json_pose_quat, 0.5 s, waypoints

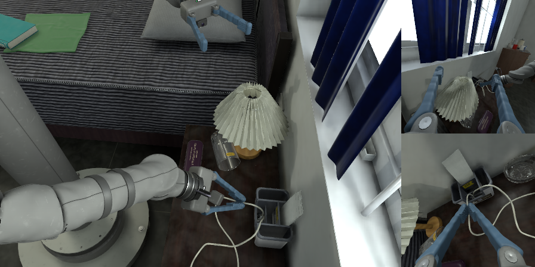R 607 -35 108, 73 22 -65, -5 -93 -38, 0. L 512 296 371, 67 -74 -7, -74 -67 -1, 124. Camera 574 -380 814, -12 61 -78, 98 19 0
{"right": {"position": [0.607, -0.035, 0.108], "rotation": [0.166, -0.902, 0.098, -0.386], "gripper": 0.000}, "left": {"position": [0.512, 0.296, 0.371], "rotation": [0.272, 0.667, -0.301, 0.625], "gripper": 0.124}}

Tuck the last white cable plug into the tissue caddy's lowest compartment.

{"right": {"position": [0.600, -0.026, 0.070], "rotation": [0.107, -0.902, -0.092, -0.407]}}
